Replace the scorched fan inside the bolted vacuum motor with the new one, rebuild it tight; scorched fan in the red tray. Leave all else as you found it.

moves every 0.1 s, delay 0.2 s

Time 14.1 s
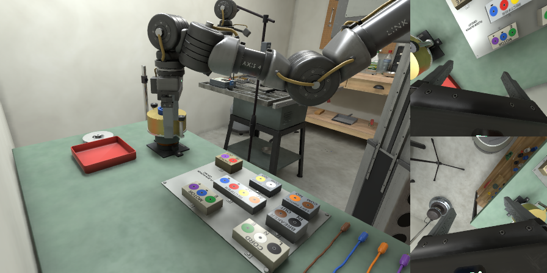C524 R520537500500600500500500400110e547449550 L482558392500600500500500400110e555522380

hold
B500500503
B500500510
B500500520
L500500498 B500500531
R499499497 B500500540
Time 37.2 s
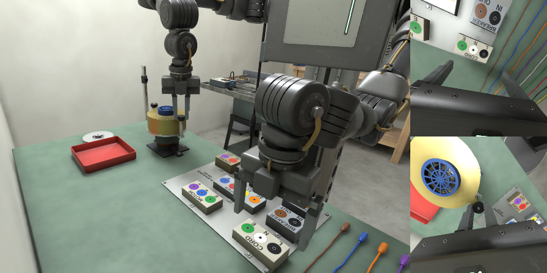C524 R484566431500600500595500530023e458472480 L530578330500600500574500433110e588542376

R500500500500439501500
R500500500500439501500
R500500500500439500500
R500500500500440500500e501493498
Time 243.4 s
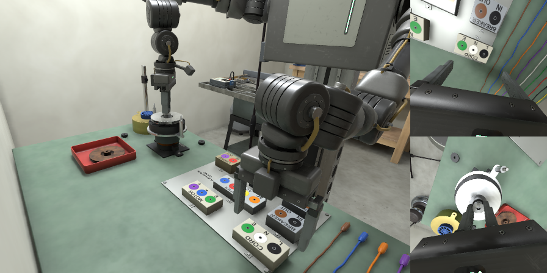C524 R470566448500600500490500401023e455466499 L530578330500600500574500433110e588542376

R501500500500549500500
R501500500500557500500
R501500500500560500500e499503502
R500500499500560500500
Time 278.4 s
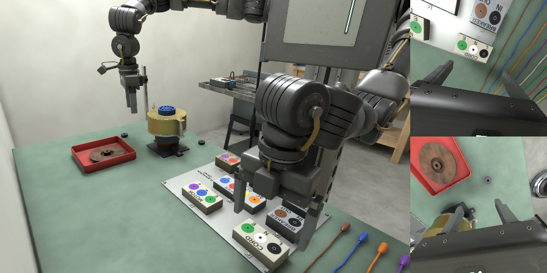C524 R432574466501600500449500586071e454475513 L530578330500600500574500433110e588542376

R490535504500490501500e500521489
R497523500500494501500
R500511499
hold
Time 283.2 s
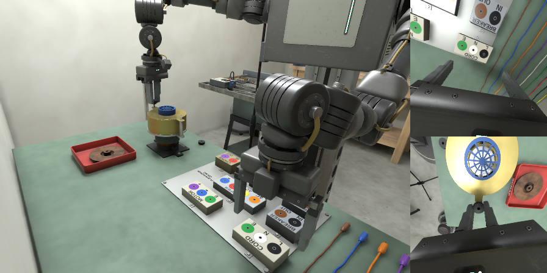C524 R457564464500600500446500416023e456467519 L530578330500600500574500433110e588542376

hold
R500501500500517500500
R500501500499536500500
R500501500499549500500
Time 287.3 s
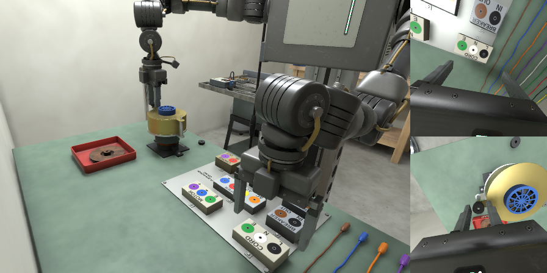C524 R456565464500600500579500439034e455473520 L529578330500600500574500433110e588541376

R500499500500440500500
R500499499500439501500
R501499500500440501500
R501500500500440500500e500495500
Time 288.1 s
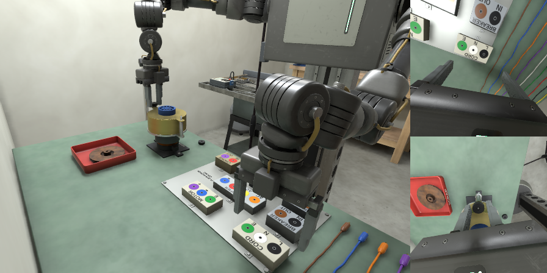C524 R457565464500600500546500589034e455470519 L530578330500600500574500433110e588542376

R500500500500440500500
R500500500500439501500
R500500500500440501500e500497499
R500500500500441500500
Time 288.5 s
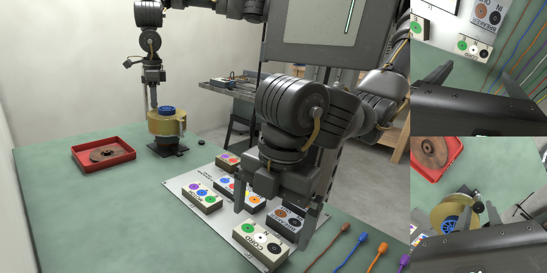C524 R457565464500600500460500592034e455469519 L530578330500600500574500433110e588542376

R500499500500440500500
R500500500500439500500
R501500500500439500500
R501500500500440500500
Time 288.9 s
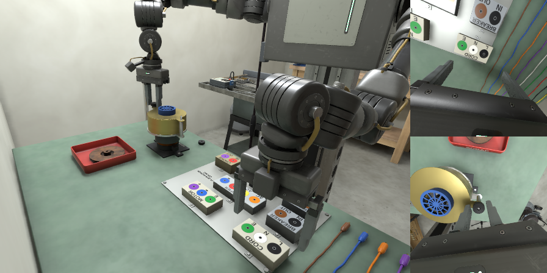C524 R456565464500600500404500528034e455468519 L530578330500600500574500433110e588541376

R500499500500440500500
R500499500500441500500
R500500500500444500500
R500500500500449500500
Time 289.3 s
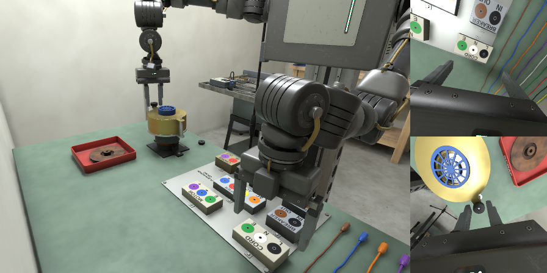C524 R457565464500600500417500444034e455468518 L530578330500600500574500433110e588541376

R500499500500463500500
R500499499500482500500
hold
hold
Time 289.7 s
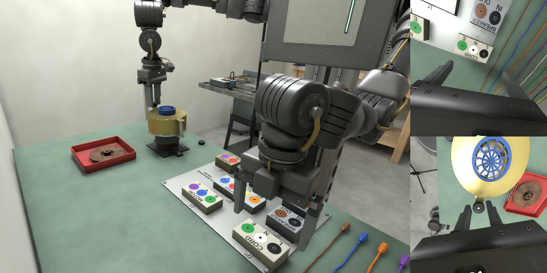C524 R457565464500600500466500406034e455467518 L530578330500600500574500433110e588541376

hold
R501500501500501500466
hold
R500500500
hold
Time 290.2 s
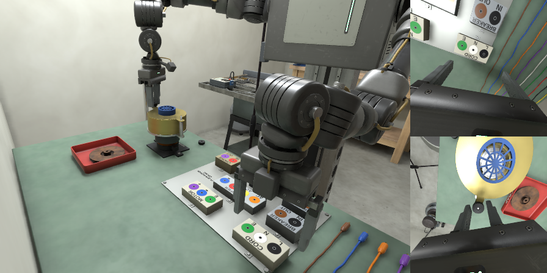C524 R457565464500600500468500405034e455467518 L530578330500600500574500433110e588541376

hold
hold
R500500500500510500500e500497500
R500500500500527500500
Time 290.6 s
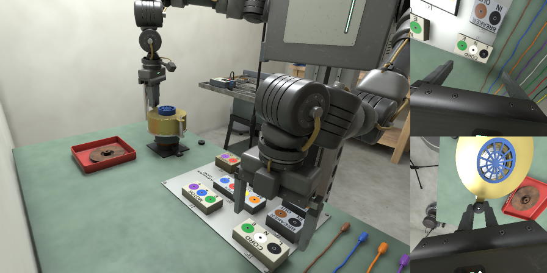C524 R457565464500600500467500405023e455467518 L530578330500600500574500433110e588541376

R500500500500543500500
R500500500500554500500
R500500500500559500500e500503501
R500500500500560500500
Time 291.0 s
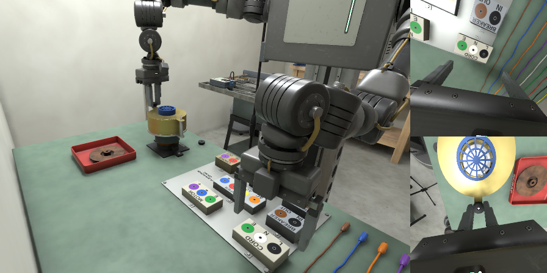C524 R457565464500600500422500437023e455468518 L530578330500600500574500433110e588541376

R500500500500561500500
R500500500500560500500e500503501
R500500500500560500500
R501500500500560500500
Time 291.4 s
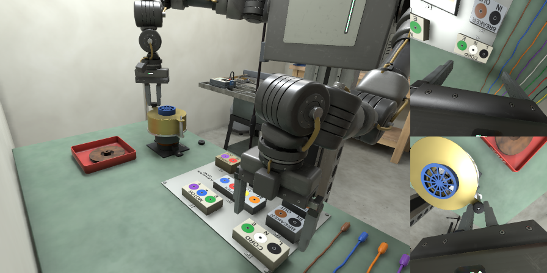C524 R456565464500600500402500520023e455470519 L530578330500600500574500433110e588542376

R501500500500560500500e500501500
R501500500500560500500
R501500500500560500500
R501500500500560500500
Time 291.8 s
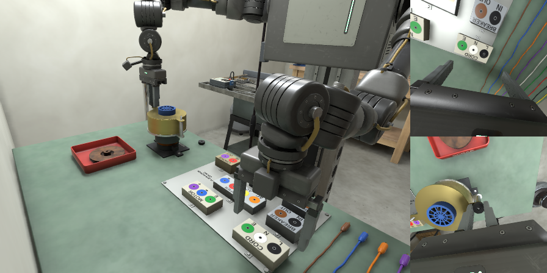C524 R456565464500600500453500588023e455470519 L529578330500600500574500433110e588542376

R501500500500560500500
R501500500500561500500e500502500
R501500500500560500500
R501500500500560500500
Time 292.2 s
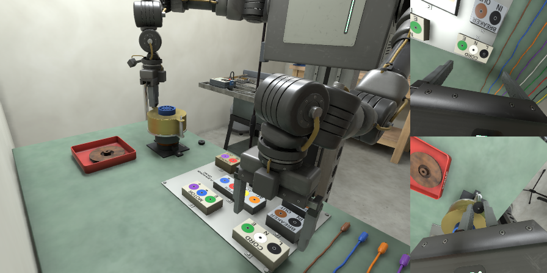C524 R456565465500600500538500592023e455472520 L529578330500600500574500433110e588542376

R501500499500560500500e499502502
R501500499499560500500
R501500499499561500500
R501500499500561500500e500503500
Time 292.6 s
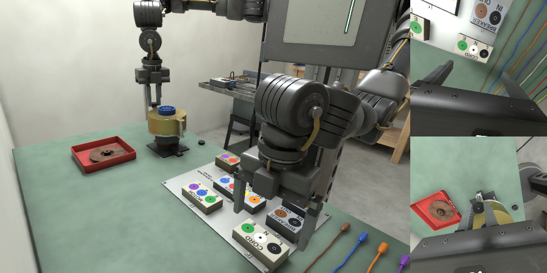C524 R456565465500600500596500529023e455474520 L529578330500600500574500433110e588541376

R500500499500560500500
R500500499499560500500
R500500499499557500500e501500501
R500500499500551500500
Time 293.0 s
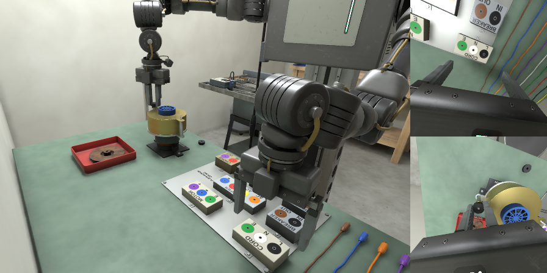C524 R457565465500600500583500445023e455475521 L530578330500600500574500433110e588542376

R500500499500537500500
R500500500499518500500
hold
hold
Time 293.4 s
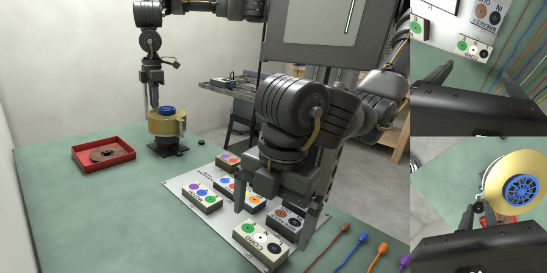C524 R457565465500600500543500410023e455475521 L530578330500600500574500433110e588542376

R500500499500500500511
hold
hold
hold
R500500500500497500500
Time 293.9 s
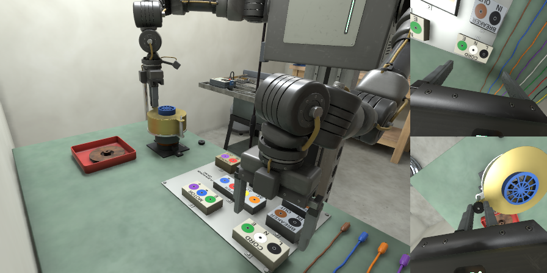C524 R457565464500600500543500409031e455475521 L530578330500600500574500433110e588542376

R500500501500482500500
R501500501500464500500
R501500501500450500500
R500500500500444500500e500497499
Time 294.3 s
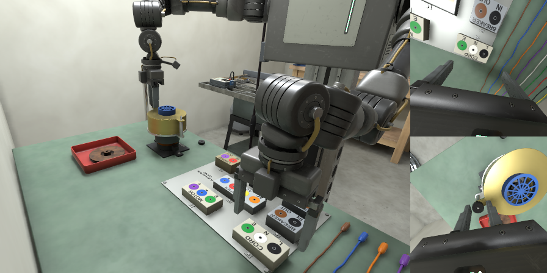C524 R456565464500600500558500419034e455475521 L530578330500600500574500433110e588542376

R500500500500441500500
R500499499500440501500
R500499500500440500500e500495498
R500500500500440500500
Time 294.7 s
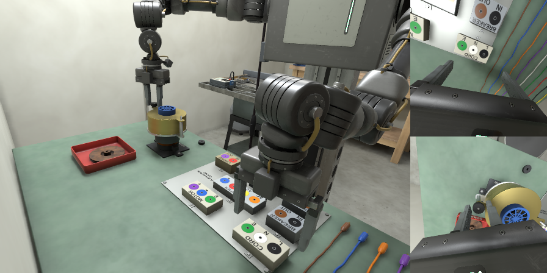C524 R457565464500600500599500487034e455475521 L530578330500600500574500433110e588542376

R500500500500439500500
R501500500500439500500e500496499
R500499500500440500500
R500499500500440500500
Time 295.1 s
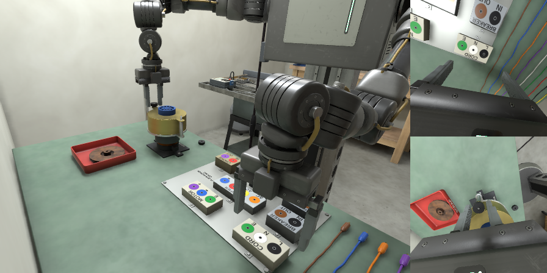C524 R457565465500600500573500568034e455473520 L530578330500600500574500433110e588542376

R500500500500440500500
R500500500500441500500e500495498
R501500500500440500500
R501499500500440501500
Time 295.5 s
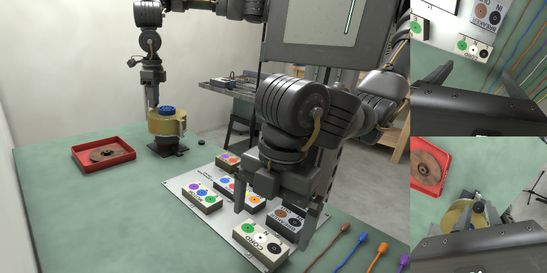C524 R456565465500600500494500600034e455472520 L530578330500600500574500433110e588542376

R500500500500440500500
R500500500500440500500e500495499
R500500500500439500500
R500499500500440500500
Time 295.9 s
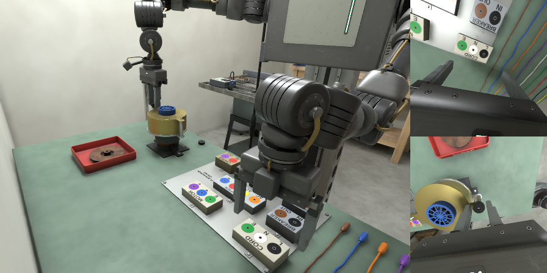C524 R457565464500600500419500559034e455470519 L530578330500600500574500433110e588542376

R500500500500441500500e500496499
R500500500500440500500
R500500500500440500500
R500500500500441500500
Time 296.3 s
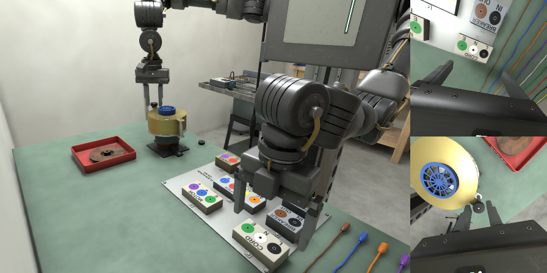C524 R456565464500600500403500476034e455468518 L530578330500600500574500433110e588541376

R500499500500446500500e501495497
R501500500500454500500
R501499499500472500500
R500499500
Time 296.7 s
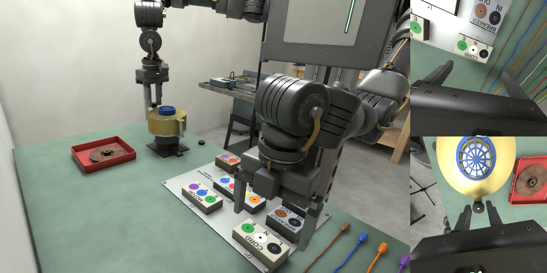C524 R456565465500600500451500413034e455467518 L530578330500600500574500433110e588542376

hold
hold
hold
hold
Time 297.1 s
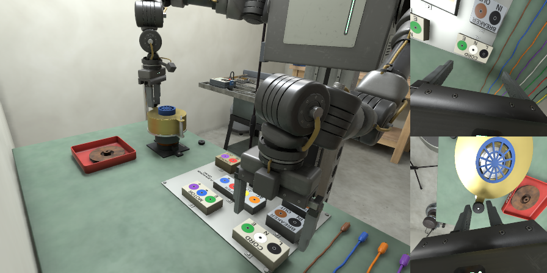C524 R456565464500600500466500406034e455467518 L530578330500600500574500433110e588542376

R501500500500500500466
hold
hold
hold
hold
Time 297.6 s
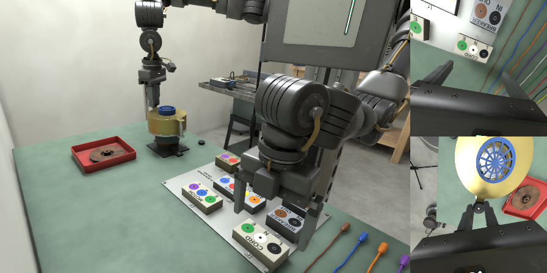C524 R457565464500600500466500406023e455467518 L530578330500600500574500433110e588542376

hold
R500500500500510500500
R500500500500527500500
R500500500500543500500
R500500500500554500500e500501500
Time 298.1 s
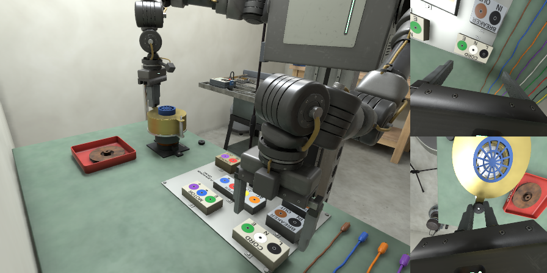C524 R457565464500600500450500413023e455468518 L530578330500600500574500433110e588542376

R500500500500558500500
R500500500500559500500
R500500500500560500500
R500500500500560500500e499502503
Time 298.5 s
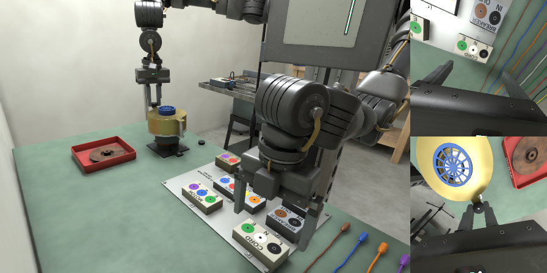C524 R457565464500600500403500477023e455469519 L530578330500600500574500433110e588542376

R500500500500561500500
R501500500500560500500
R501500500499560500500e501503502
R501500500499560500500
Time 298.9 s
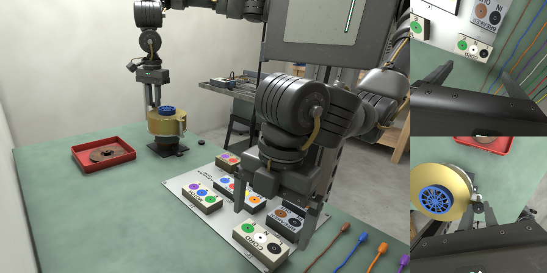C524 R456565464500600500420500560023e455471519 L530578330500600500574500433110e588541376

R501500500500561500500
R501500500500560500500
R501500500499561500500e500501502
R501500500499560500500
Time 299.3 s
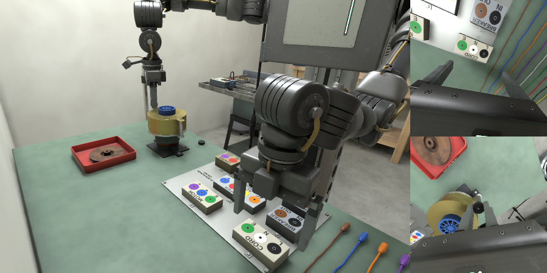C524 R456565464500600500496500600023e455472520 L529578330500600500574500433110e588542376

R501500500500560500500
R501500500500559500500
R501500499500560500500e500503500
R501500499500561500500
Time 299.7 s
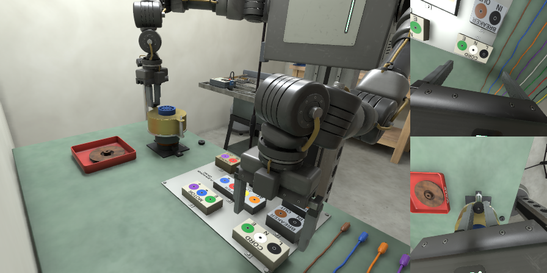C524 R456565465500600500574500568023e455473520 L530578330500600500574500433110e588541376

R501500499500560500500
R501500499500560500500e500501500
R500500499500559500500
R500500499500560500500
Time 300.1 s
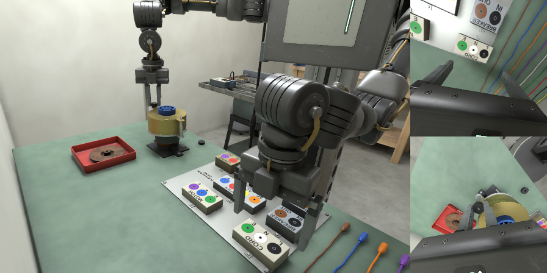C524 R457566465500600500599500486023e455474520 L529578330500600500574500433110e588542376

R500500499500557500500
R500500499500550500500e500501500
R500500499500536500500
R500500500500518500500
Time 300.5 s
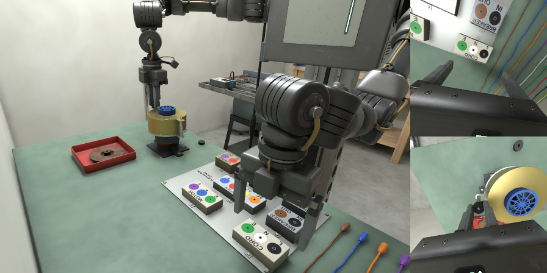C524 R457566465500600500557500418023e455476521 L530578330500600500574500433110e588542376

hold
hold
R500500500500500500511
hold
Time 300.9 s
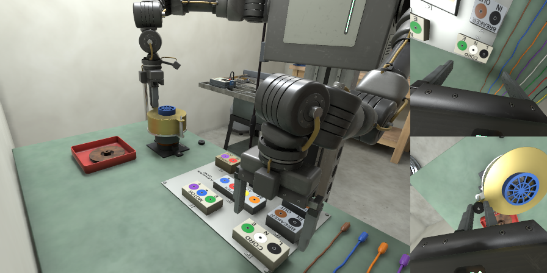C524 R457566465500600500544500410023e455476521 L530578330500600500574500433110e588542376

hold
hold
R500500500500497500500
R500500500500482500500
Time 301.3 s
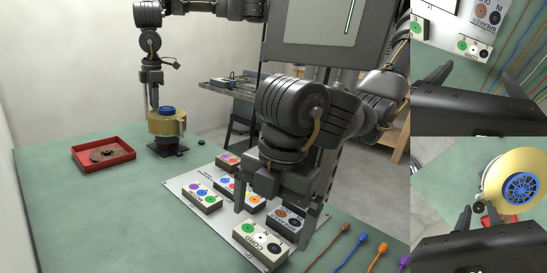C524 R457566464500600500544500410034e455476521 L530578330500600500574500433110e588542376

R501499500500464500500
R501499500500451500500e500496499
R500500500500443501500
R500500500500441501500
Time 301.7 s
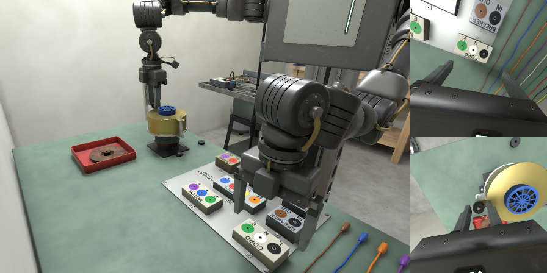C524 R457565464500600500579500439034e455475521 L530578330500600500574500433110e588542376

R500500500500439500500e500496499
R500500500500440500500
R500499499500440500500
R500500500500441500500
